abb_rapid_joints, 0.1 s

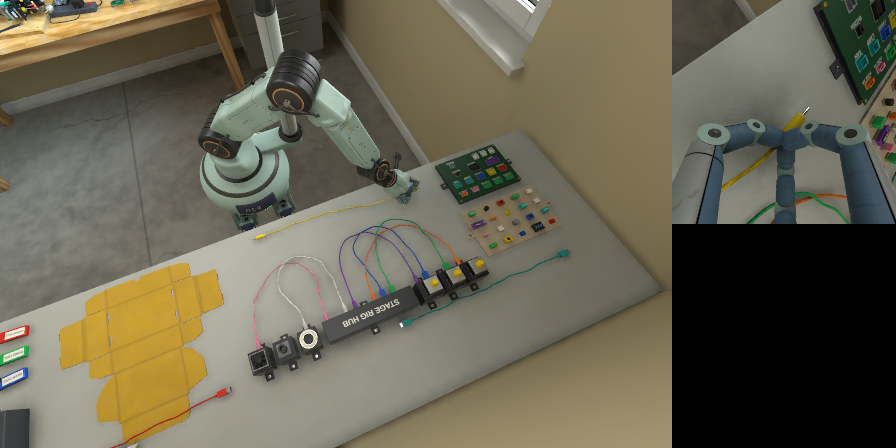R joints -53 37 113 -66 -14 97, 265 518 33, 6 58 -81, 91 30 29, 1, tips 0 -9 133, 6 3 130, -7 6 133. Torso joints 282. Base. Camera 742 89 1019, -42 13 -90, 38 92 -4
MoveAbsJ [-53.3,37.3,112.8,-66.2,-13.7,97.2], vmax, fine, tool0;
g_MoveTo 0.6;
Set_thumb [0.0,-9.1,132.8];
Set_index [5.6,3.0,129.7];
Set_middle [-7.1,6.3,133.3];
Set_torso [281.9];
Set_base [0.0,0.0,0.0];

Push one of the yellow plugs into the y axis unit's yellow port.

MoveAbsJ [-53.0,35.0,115.0,-53.8,-15.0,90.1], vmax, fine, tool0;
g_MoveTo 0.0;
Set_thumb [0.0,1.9,124.8];
Set_index [-5.4,-3.0,121.7];
Set_middle [7.9,-4.7,120.3];
Set_base [0.2,0.1,0.0];
